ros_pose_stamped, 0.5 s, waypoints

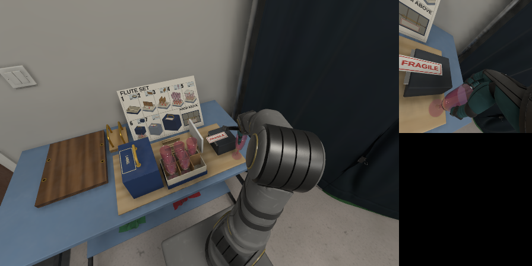R 397 -266 967, 0 0 -100, 70 -71 0, 48, tips 13 8 105, 18 69 106, 3 69 106. Base. Camera 13 124 1512, 64 -30 -71, -42 -91 0
pose: {position: {x: 0.3969, y: -0.2663, z: 0.9666}, orientation: {x: 0.926, y: 0.378, z: -0.002, w: 0.001}}
gripper: {position: 0.0482}
thumb: {thumb_x: 0.0128, thumb_y: 0.0082, thumb_z: 0.1049}
index: {index_x: 0.0181, index_y: 0.0690, index_z: 0.1059}
middle: {middle_x: 0.0030, middle_y: 0.0691, middle_z: 0.1056}
base: {forward: 0.0000, left: 0.0000, turn_left: 0.000}

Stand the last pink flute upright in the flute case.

pose: {position: {x: 0.3961, y: -0.2662, z: 0.9647}, orientation: {x: 0.926, y: 0.378, z: -0.002, w: 0.001}}
gripper: {position: 0.0272}
thumb: {thumb_x: 0.0135, thumb_y: 0.0287, thumb_z: 0.1019}
index: {index_x: 0.0170, index_y: 0.0564, index_z: 0.1038}
middle: {middle_x: 0.0035, middle_y: 0.0598, middle_z: 0.1041}
base: {forward: 0.0001, left: -0.0001, turn_left: 0.000}
